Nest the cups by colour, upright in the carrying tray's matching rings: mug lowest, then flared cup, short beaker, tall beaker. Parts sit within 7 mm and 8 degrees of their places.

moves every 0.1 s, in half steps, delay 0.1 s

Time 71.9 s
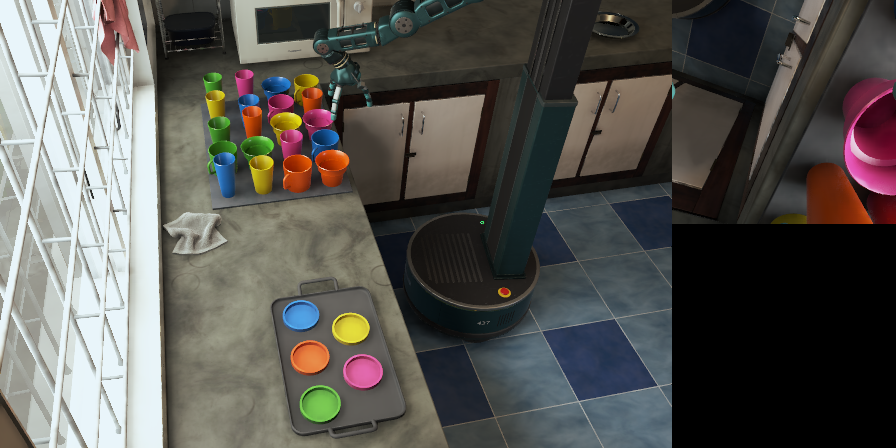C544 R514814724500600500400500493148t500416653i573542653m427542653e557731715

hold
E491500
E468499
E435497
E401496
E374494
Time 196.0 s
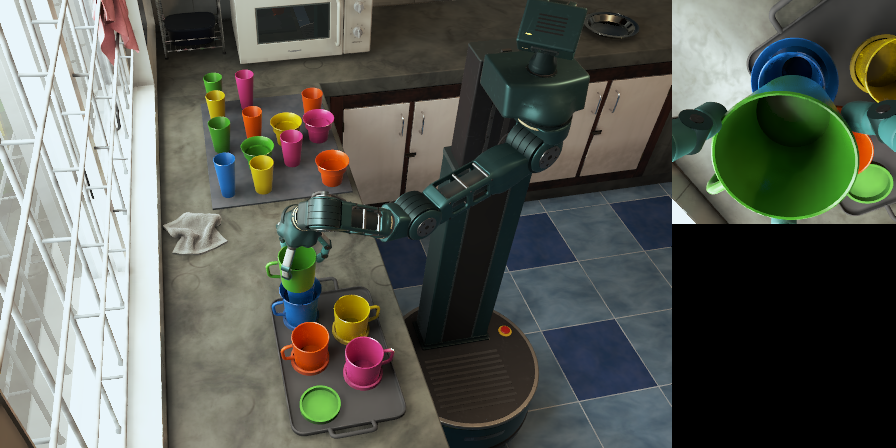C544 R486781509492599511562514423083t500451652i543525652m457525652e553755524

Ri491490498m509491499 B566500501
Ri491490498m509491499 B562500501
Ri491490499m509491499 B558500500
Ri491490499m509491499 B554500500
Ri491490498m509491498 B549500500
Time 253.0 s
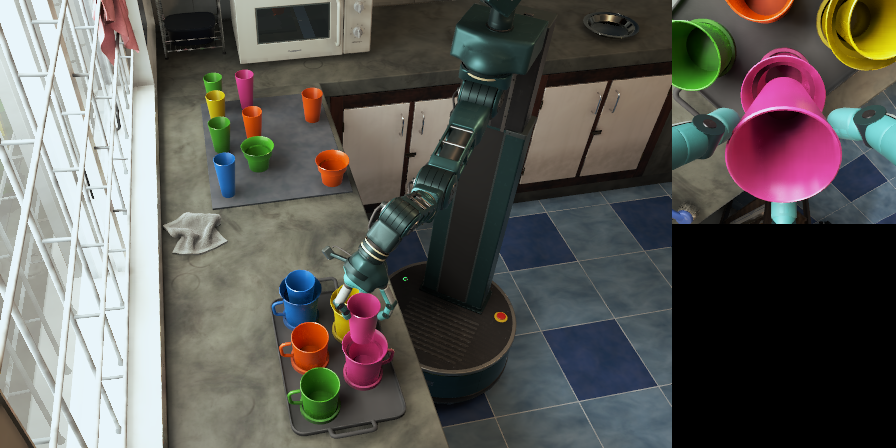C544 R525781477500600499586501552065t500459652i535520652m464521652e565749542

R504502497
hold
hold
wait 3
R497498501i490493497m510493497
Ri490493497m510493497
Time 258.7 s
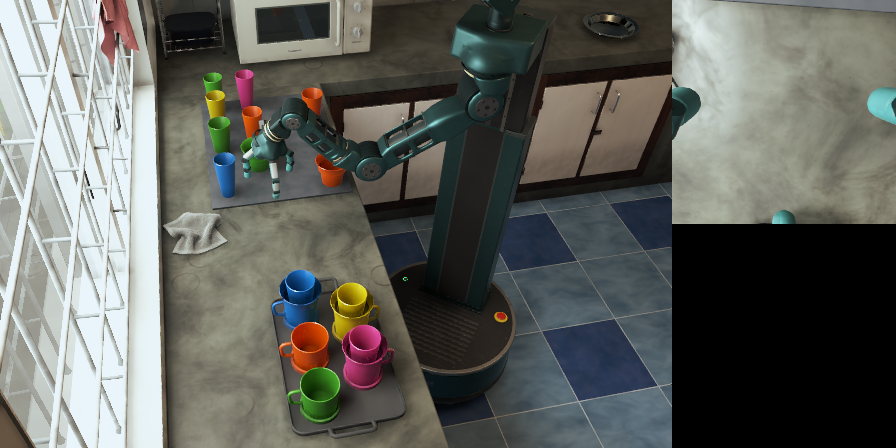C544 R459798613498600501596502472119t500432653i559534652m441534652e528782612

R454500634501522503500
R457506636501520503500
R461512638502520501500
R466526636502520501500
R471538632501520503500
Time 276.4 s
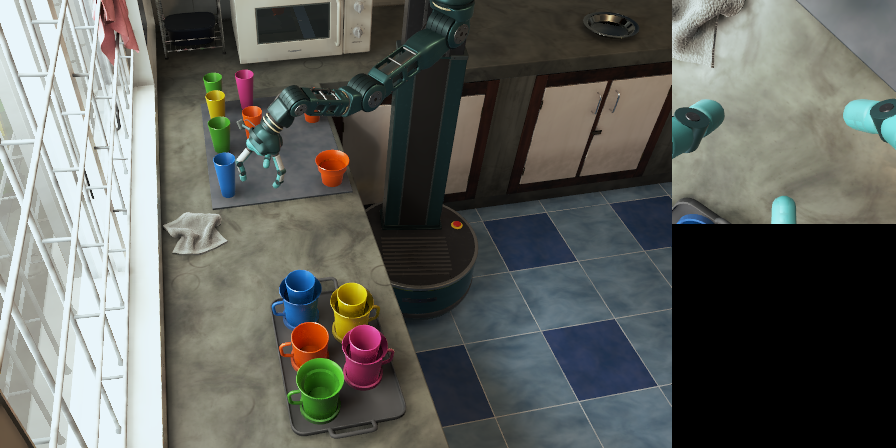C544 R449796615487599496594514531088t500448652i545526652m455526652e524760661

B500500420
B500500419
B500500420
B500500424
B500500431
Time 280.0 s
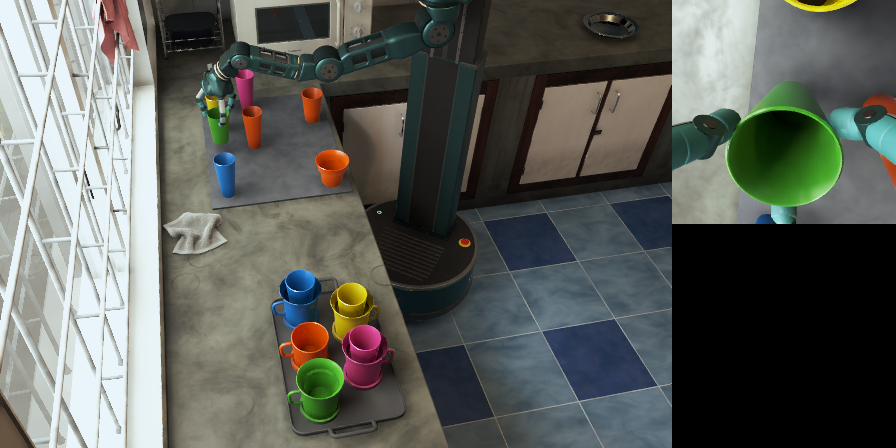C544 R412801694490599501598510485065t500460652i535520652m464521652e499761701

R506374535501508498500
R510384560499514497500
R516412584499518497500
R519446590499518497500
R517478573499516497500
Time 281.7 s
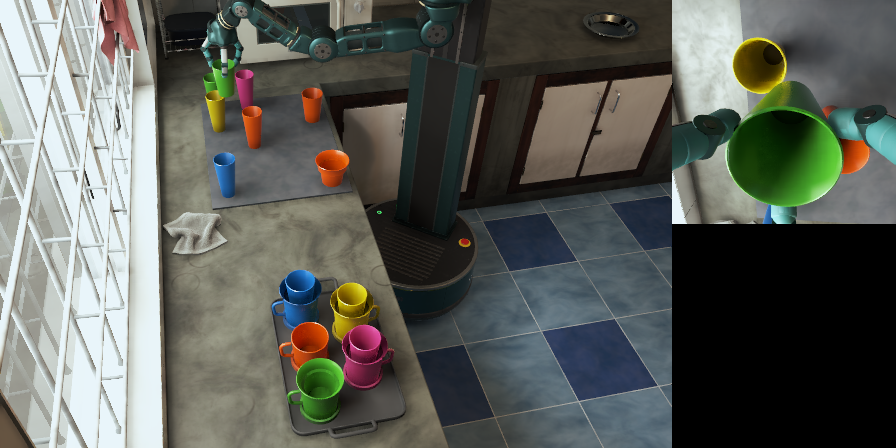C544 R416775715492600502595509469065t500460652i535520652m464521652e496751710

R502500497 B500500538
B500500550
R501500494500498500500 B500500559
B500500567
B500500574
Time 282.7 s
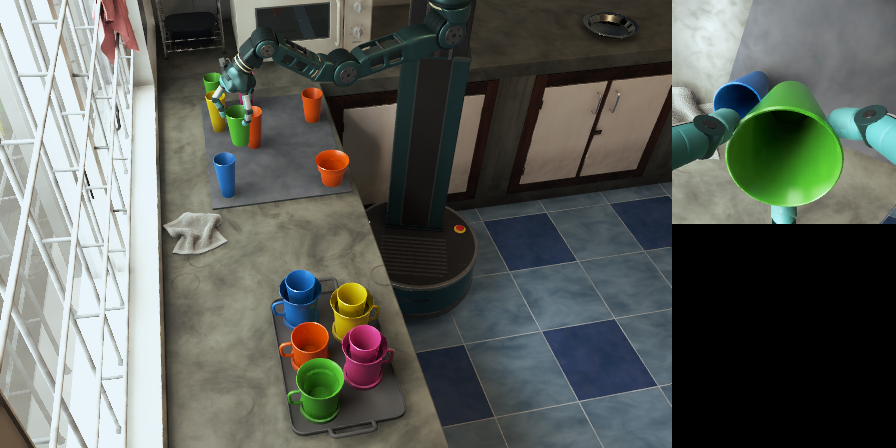C544 R441775642492600499599508514065t500460652i535520652m464521652e516751670

Ri490493497m510493497 B500500568
Ri490493497m510493497 B500500559
Ri490492497m510493497 B500500549
Ri490492497m510493497 B500500537
R499500503i490492497m510493497 B500500525
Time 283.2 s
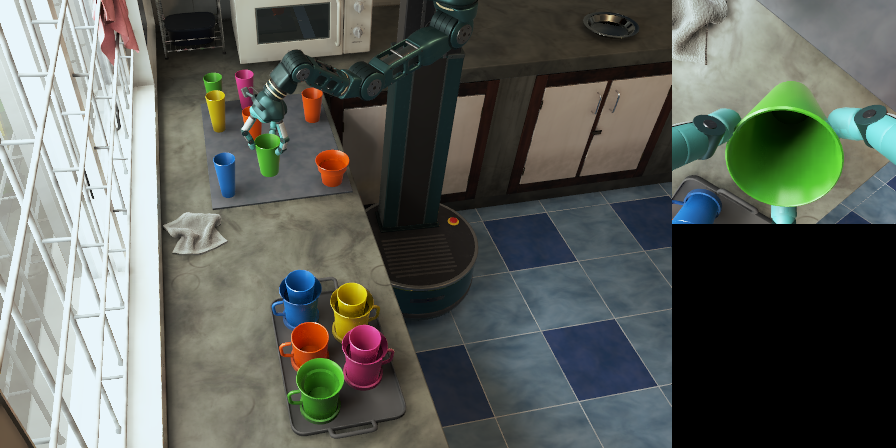C544 R463775612492600497593509535065t500460652i535520652m464521652e529751657

R497500503i490492497m510493497 B500500512
Ri490492497m510493497
Ri490492497
Ri490492497
R500498500i490492497m510493498
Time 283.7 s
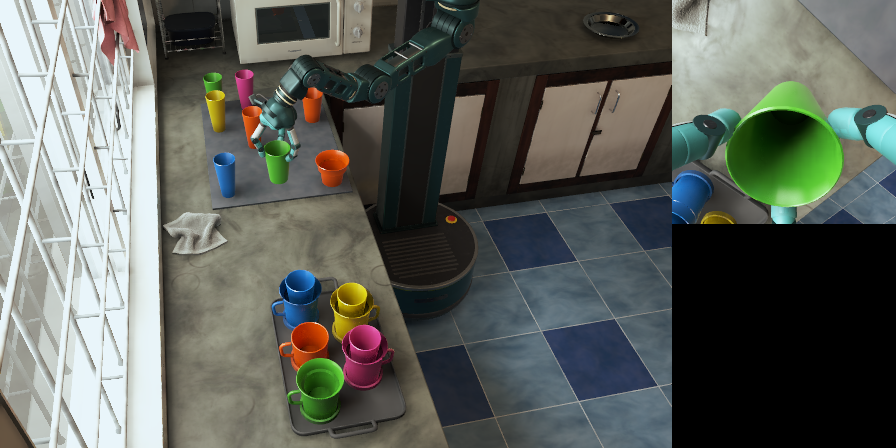C544 R467775608492600496592508538065t500460652i535520652m464521652e531751656

Ri490492497m510493498
R501500502500502500500i490492497m510493498
Ri490492497m510493497
R500500500i490492497m510493497
Ri490492497m510493497
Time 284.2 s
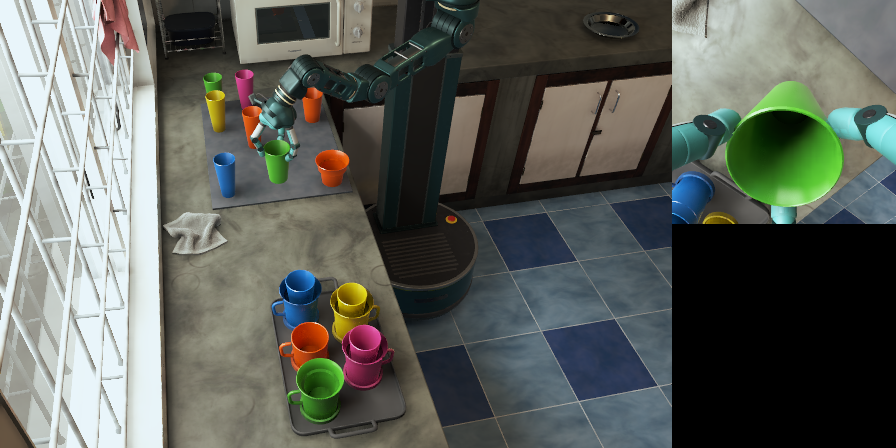C544 R467775609492600496593508537065t500460652i535520652m464521652e531751656

Ri490492497m510493497
Ri490492497m510493497 B501500500
Ri490492497m510493498 B505500500
Ri490492497m510493498 B512500500
Ri490492497m510493498 B520500500
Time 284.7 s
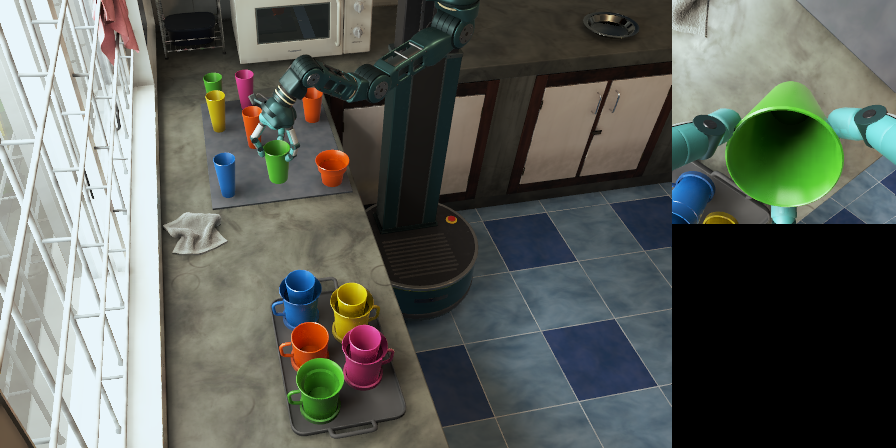C544 R467775608492600496593508537065t500460652i535520652m464521652e531751654

Ri490492497m510493497 B527500500
Ri490492497m510493497 B534500500
Ri490492497m510493497 B541500500
Ri490492497m510493497 B547500500
Ri490492497m510493498 B552500500
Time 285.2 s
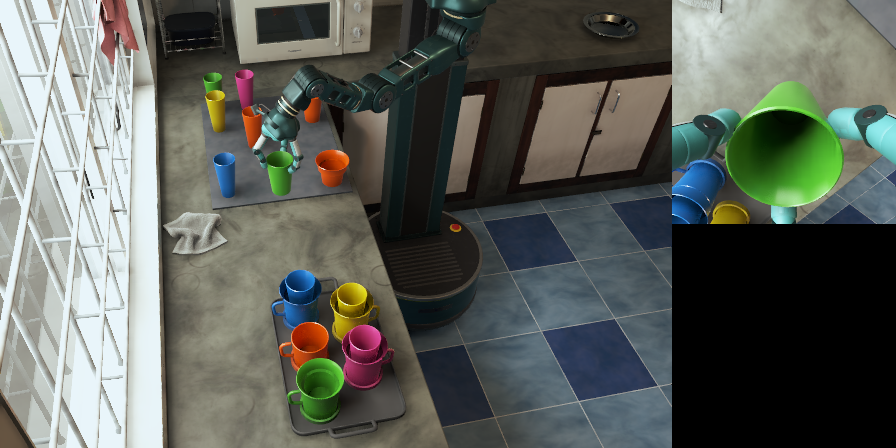C544 R471775592492600496593508537065t500460652i535520652m464521652e535751636

Ri490492497m510493498 B557500500
Ri490492497m510493498 B562500500
Ri490492497m510493497 B566500500
Ri490492497m510493497 B570500500
Ri490492497m510493497 B573500500
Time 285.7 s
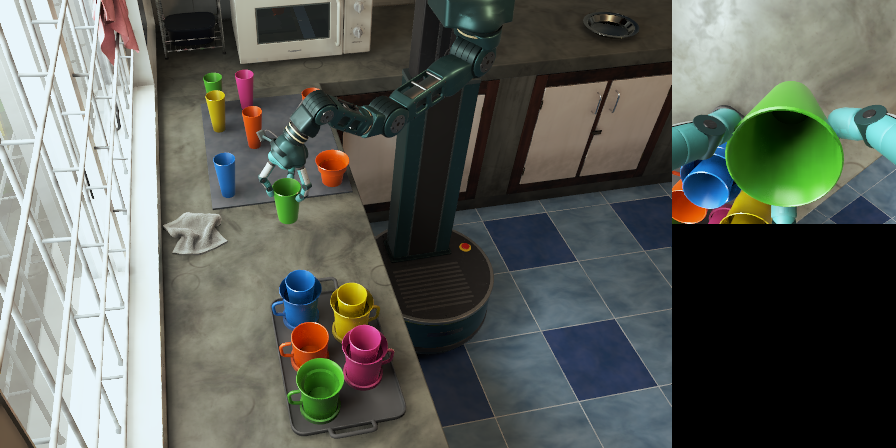C544 R478775561492600496593508537065t500460652i535520652m464521652e542751604

Ri490492497m510493497 B575500500
Ri490492497m510493498 B576500500
Ri490492497m510493498 B576500499
Ri490492497m510493498 B576500499
Ri490492497m510493497 B575500500
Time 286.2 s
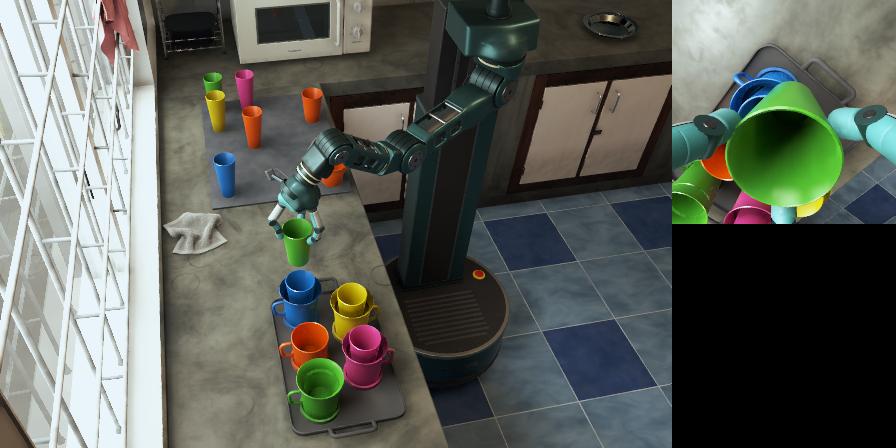C544 R486775523492600497593508537065t500460652i535520652m464521652e551751566

Ri490492497m510493497 B574500500
Ri490492497m510493497 B572500500
Ri490492497m510493497 B569500500
Ri490492497m510493498 B565500500
Ri490492497m510493498 B561500500
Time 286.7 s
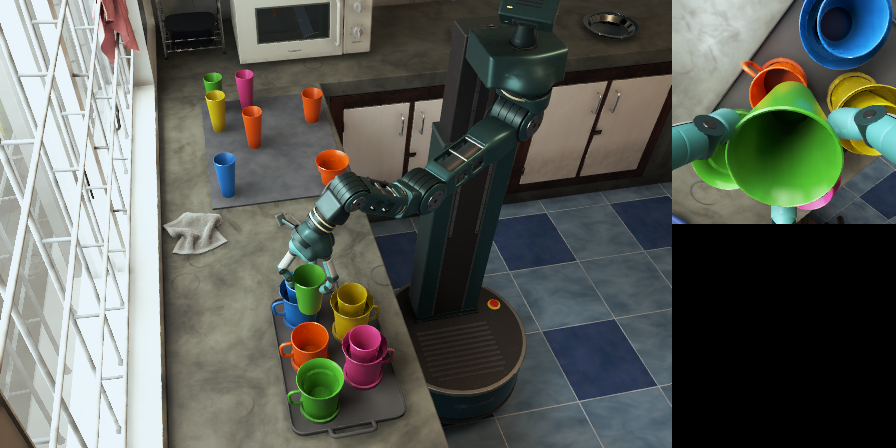C544 R495775487492600497593508537065t500460652i535520652m464521652e559751531

Ri490492497m510493498 B556500500
Ri490492497m510492497 B550500500
Ri490492497m510492497 B544500500
Ri490492497m510492497 B538500500
Ri490492497m510492497 B531500500
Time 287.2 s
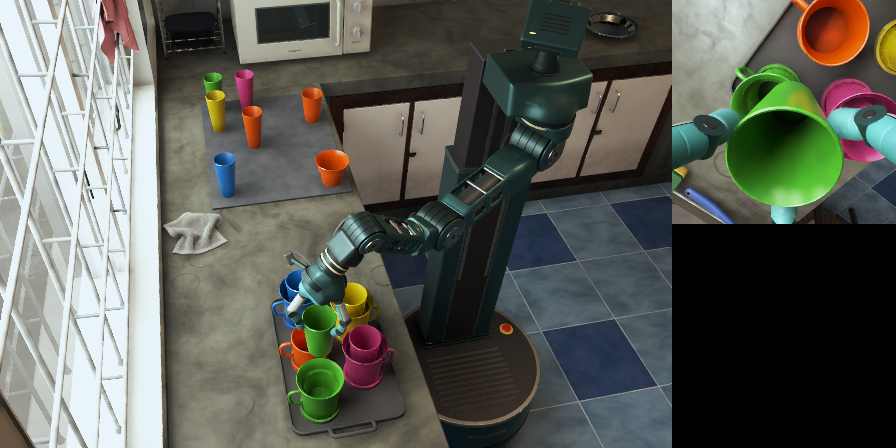C544 R501775461492600497593508537065t500460652i535520652m464521652e565751506

Ri490492497m510492497 B524500500
Ri490492497m510492498 B517500500
Ri490492497m510492498 B510500500
Ri490492497m510492498
Ri490492497m510492497
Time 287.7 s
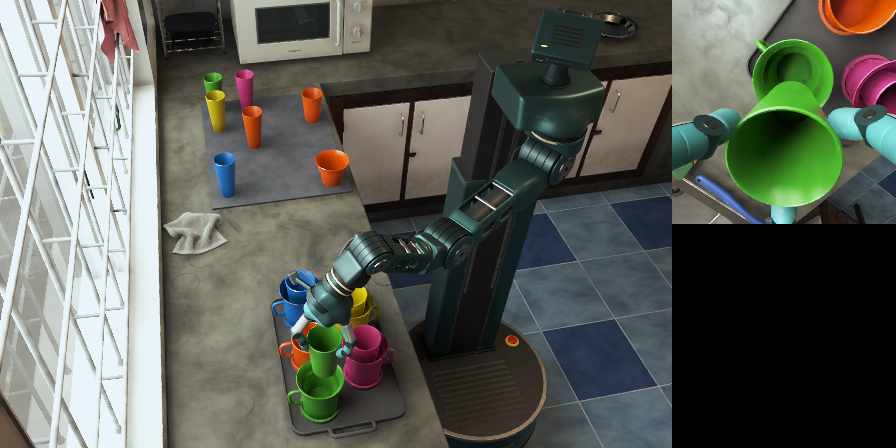C544 R503775451492600497593508537065t500460652i535520652m464521652e567751498

Ri490492497m510492497
Ri490491497m510492497
Ri490491497m510492497
Ri490491497m510492497
Ri490491497m510492497
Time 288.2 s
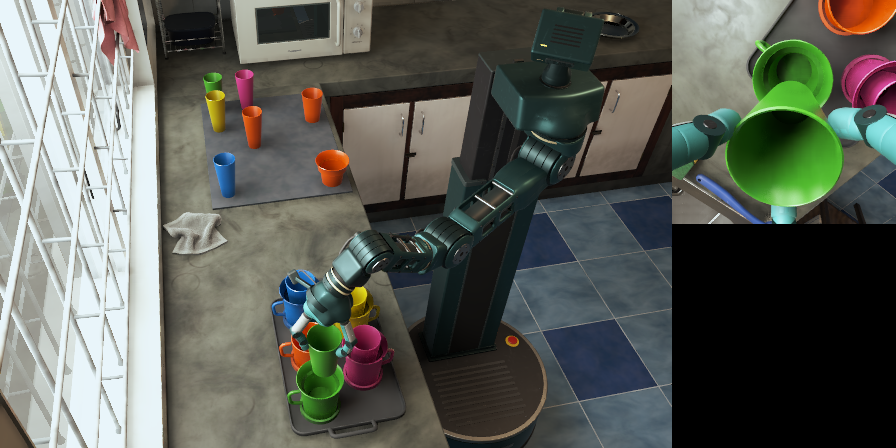C544 R503775452492600497593508537065t500460652i535520652m464521652e567751499

Ri490491497m510492497
Ri490491497m510492497
Ri490491497m510492497
R500502500i490491497m510492497
R493514505i490491497m510492497
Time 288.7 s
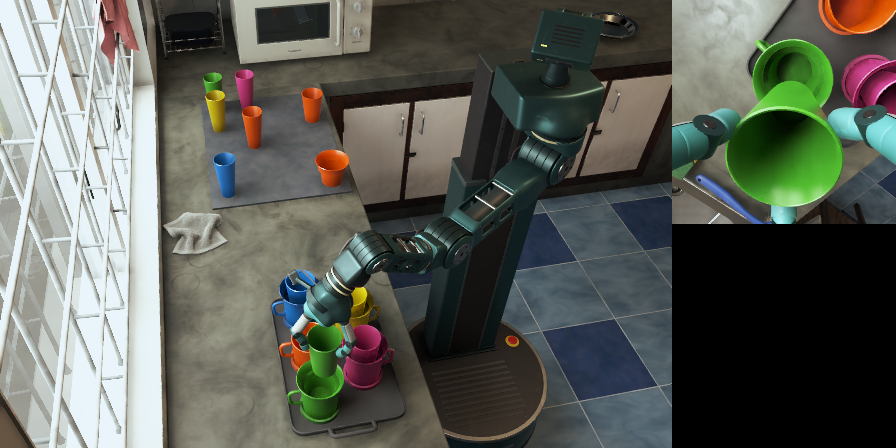C544 R503775452492600497593508537065t500460652i535520652m464521652e567751499

R485534512i490491497m510492497
R485568512i490491497m510492497
R492594507i490491497m510492497
R499602503i490491497m510492497
R500594500499500503500i490491497m510492497
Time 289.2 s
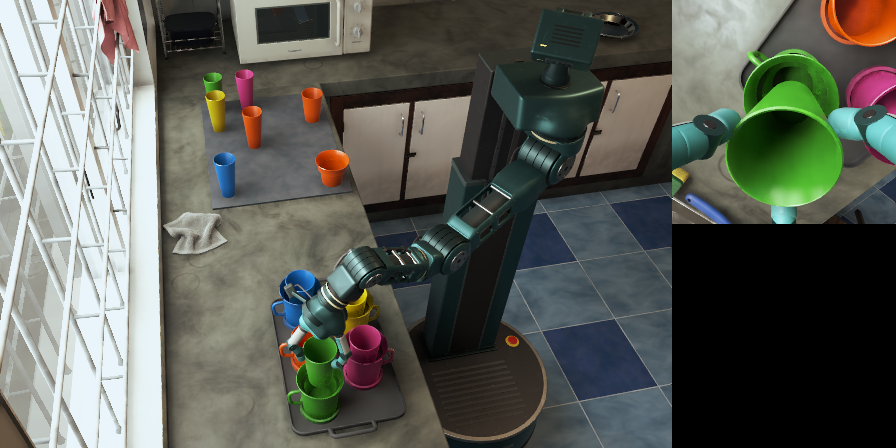C544 R500793454493600497593508537065t500460652i535520652m464521652e567762502

R502578499i490491497m510492497
R502562499i490491497m510492497
R500542500i490491497m510492497
R500526500i490491497m510492497
R500512500i490491497m510492497
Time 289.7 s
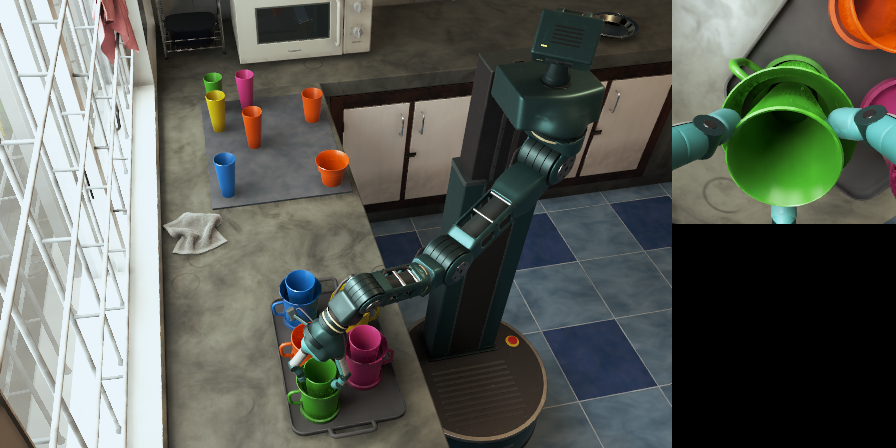C544 R500808453492600496593509537065t500460652i535520652m464521652e570770504

R500504500i490491497m510492497
Ri490491497m509492498
Ri490491497m509492498
Rt500507498i492493498m508494498
R500500500t500503500i497497500m503498500
Rt500499500i501500500m499500500
R500498500t500499500
R500496500t500498500i502501500m499501500
R500488500t500498500i502501500m498501500
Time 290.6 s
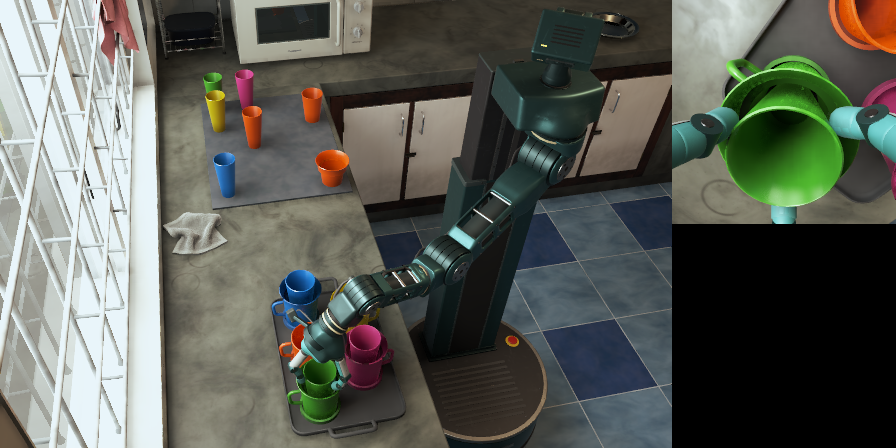C544 R500808454492600496593509537068t500458652i537521652m463521652e570770504

R500474500500500500500t500495500i504503500m496503500
R499454498t500494500i505503500m494503500
R496442495t500498500i502501500m498501500
R483452479497496508500t500498500i502501500m498501500
R471474464495494515500
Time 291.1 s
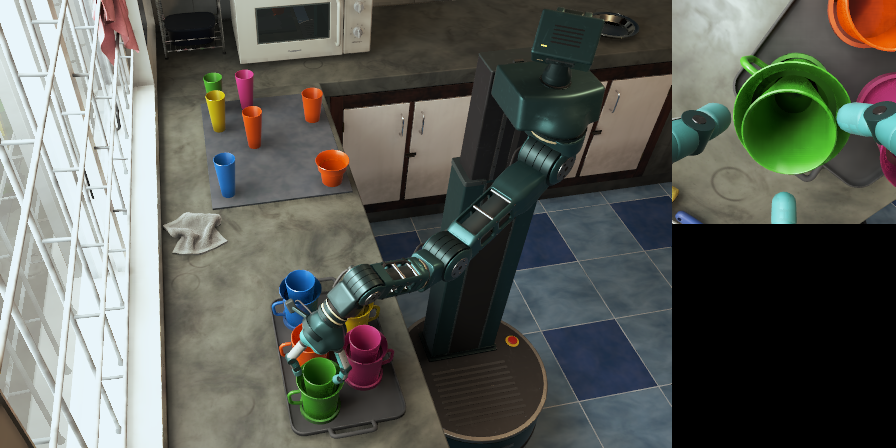C544 R499797452490599495592511538078t500453652i541524652m459524652e568764502

R469492460495494515500
R474496467496494512500
R486500480497496508500
hold
hold
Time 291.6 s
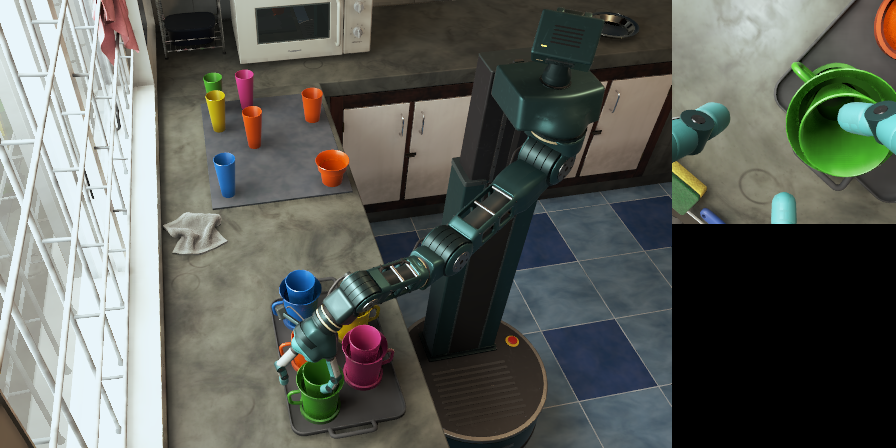C544 R493796445482598492589520541080t500452652i542524652m458524652e568758500

hold
hold
B497500500
B491500500
B483500500
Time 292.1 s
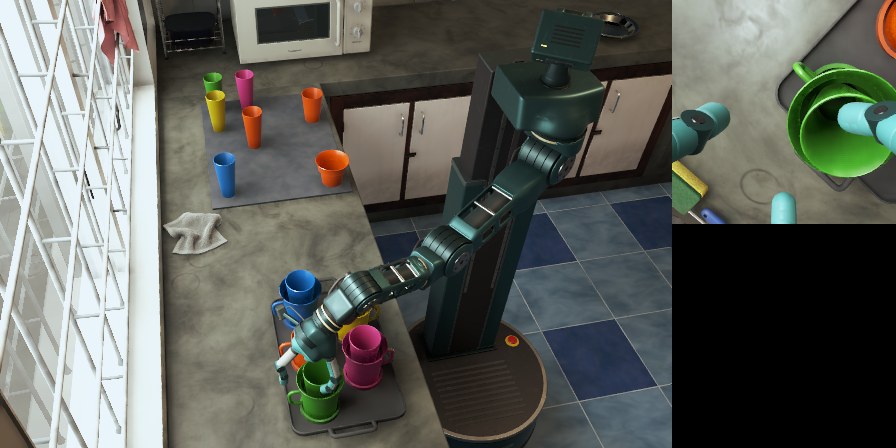C544 R493797446481598492589520541080t500452652i542524652m458524652e567758501

B476500500
B469500500
B462500499
B455500499
R499498503 B449500499
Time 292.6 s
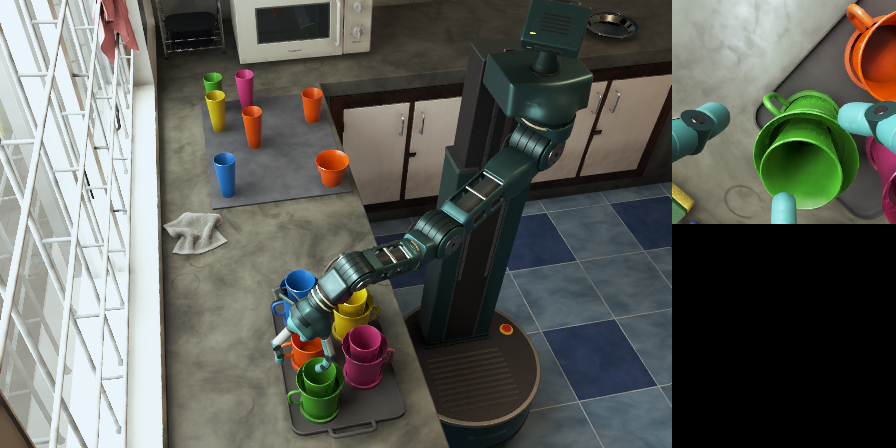C544 R489796463481598492589520540080t500452652i542524652m458524652e564758518

B444500500
B440500500
B435500500
B431500499
B428500499
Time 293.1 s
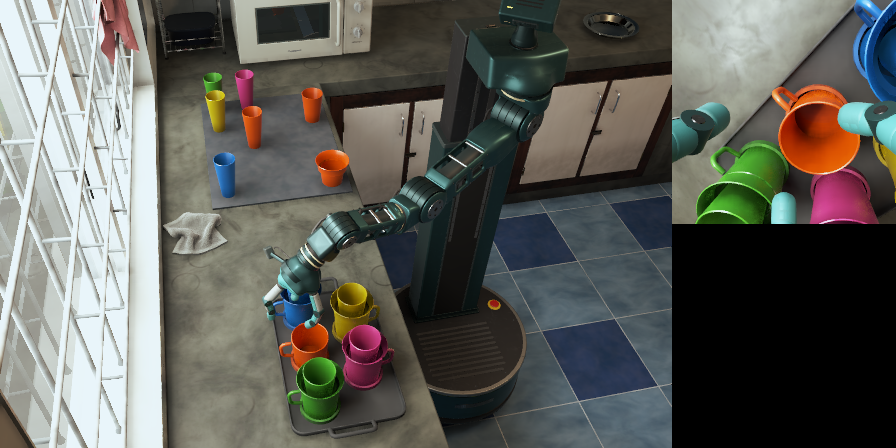C544 R482796494481598492589520540080t500452652i542524652m458524652e556758549

B426500499
B424500499
B424500499
B424500499
B424500499
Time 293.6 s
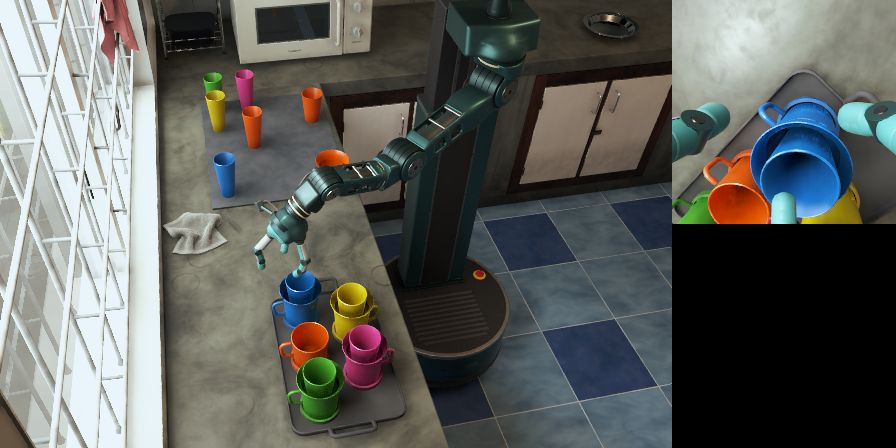C544 R473796532481598492589520540080t500452652i542524652m458524652e548758587

B425500499
B427500500
B430500500
B433500499
B438500499
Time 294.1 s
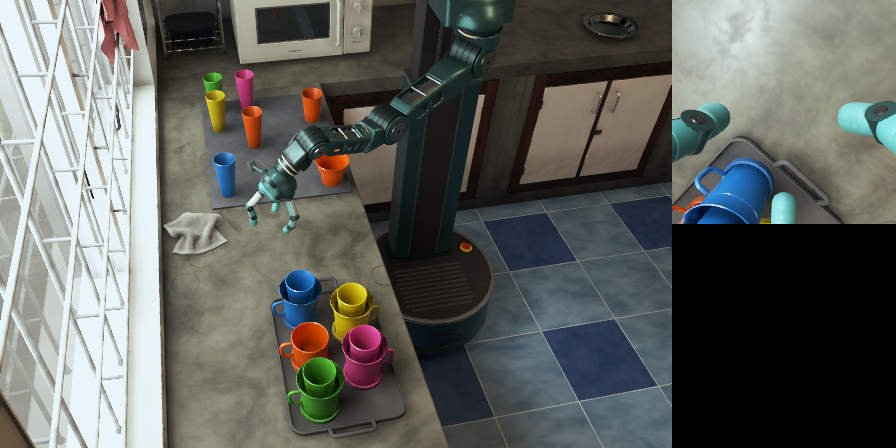C544 R465796569481598492589520540080t500452652i542524652m458524652e540758623

B443500499
B448500500
B453500500
B459500500
B466500500
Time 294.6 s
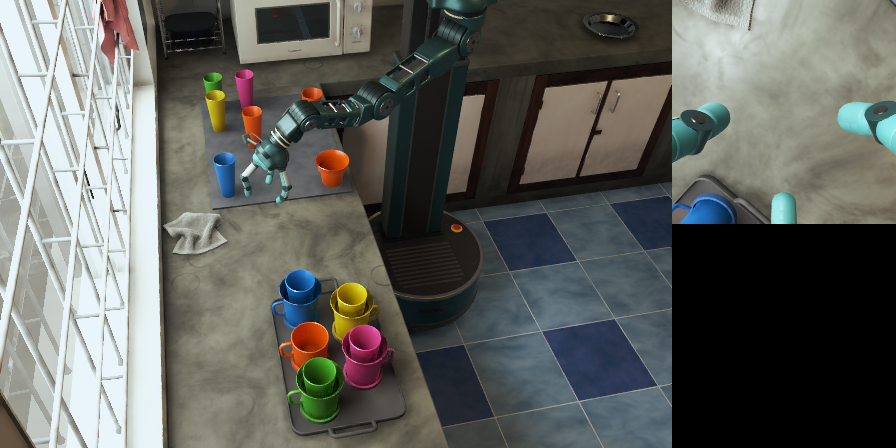C544 R459796595481598492589520540080t500452652i542524652m458524652e534758649

B473500499
B480500500
B487500500
B495500499
B499500494
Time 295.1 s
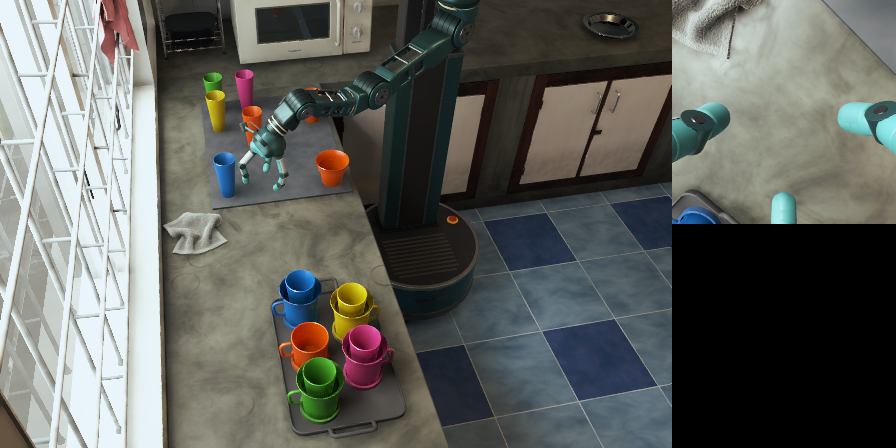C544 R456796604481598492590520540080t500452652i542524652m458524652e532758658

B501500483
B500500470
R497500503 B500500456
R496498506 B500500446
B500500436
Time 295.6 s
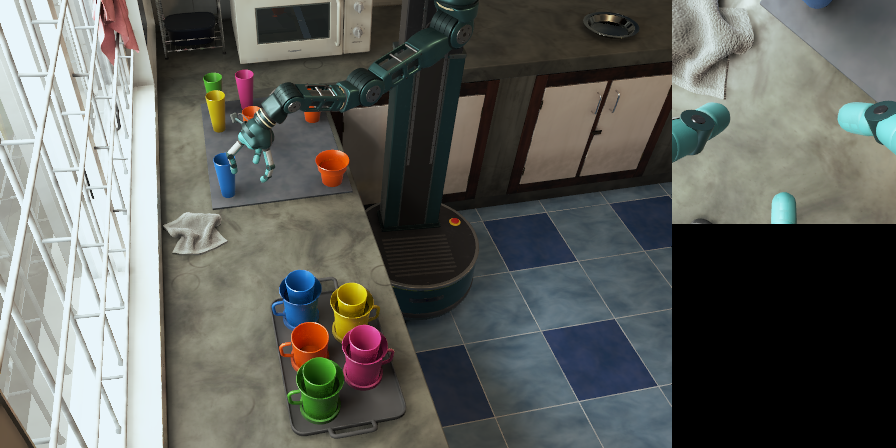C544 R442796621480598494594520529080t500452652i542524652m458524652e523758665

B500500429
R500502500 B500500423
B500500421
R500500503 B500500419
B500500419
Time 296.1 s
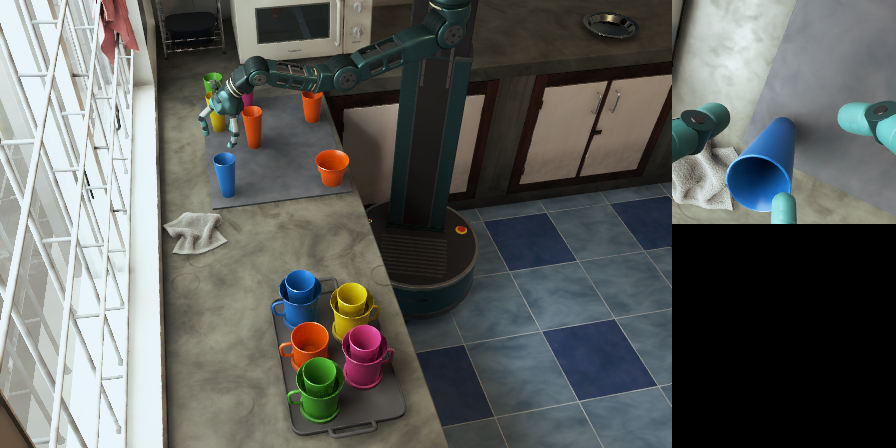C544 R418796664480598499598520503080t500452652i542524652m458524652e508758686

B500500422
B500500428
B500500435
B500500443
B500500453
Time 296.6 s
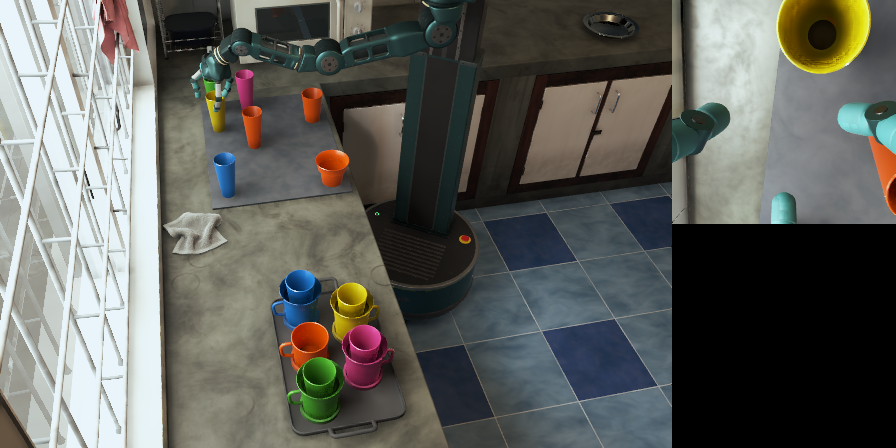C544 R406796709480598504595520478080t500452652i542524652m458524652e499758708

R502498497 B500500465
R500498496 B500500478
R500500496
R500500496
hold
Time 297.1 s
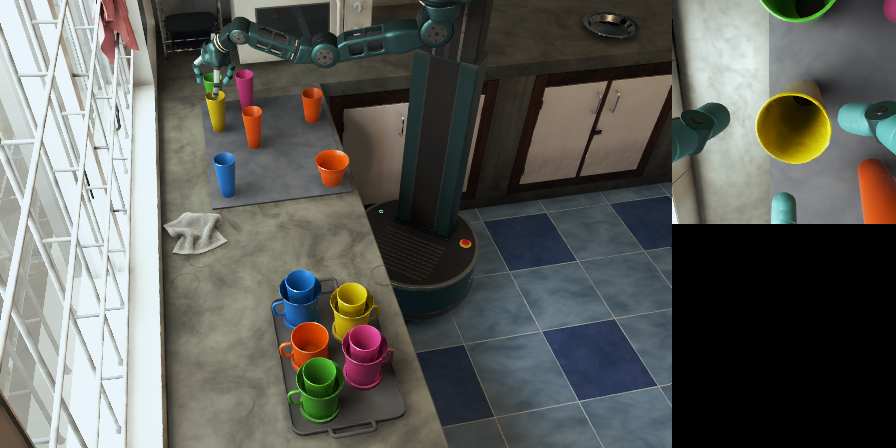C544 R405796722481598506594520471080t500452652i542524652m458524652e497758714

hold
hold
hold
R501518503500498500500
R503536504
R504552505500498500500
